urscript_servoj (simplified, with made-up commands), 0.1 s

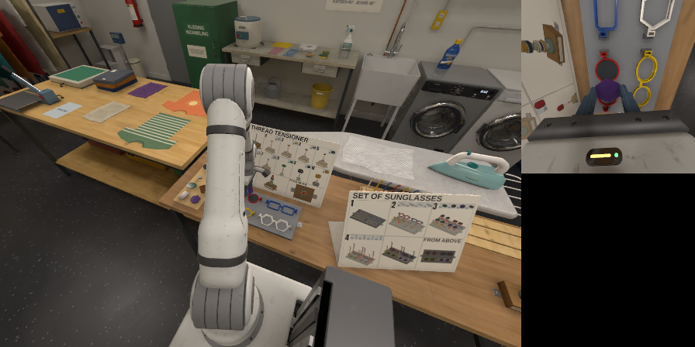R joints 71 39 115 1 26 -74, 216 -452 922, 1 0 -100, -3 100 0, 42. Torso joints 601. Base. Head -69 46. Camera -48 75 1634, 25 -65 -72, -93 -36 0
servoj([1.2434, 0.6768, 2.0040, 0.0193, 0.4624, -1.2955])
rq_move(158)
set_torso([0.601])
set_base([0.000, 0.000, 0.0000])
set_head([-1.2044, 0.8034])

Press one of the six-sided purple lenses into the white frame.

servoj([1.3324, 0.6337, 2.1270, -0.0029, 0.3807, -1.3477])
rq_move(181)
set_base([0.000, 0.000, 0.0004])
